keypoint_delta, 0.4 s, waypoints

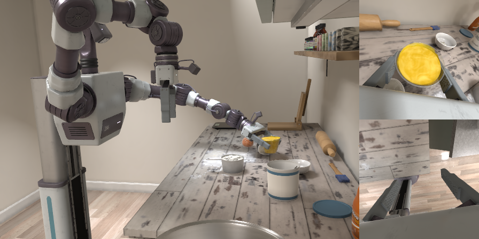R -38 165 965, -2 100 -7, -11 -7 -99, 104. L 391 404 1481, 64 42 -64, -71 1 -70, 81. Camera 470, -1 18 98, 100 5 0

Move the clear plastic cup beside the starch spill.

R519525527450516436554464456 L491420481501499503495501492
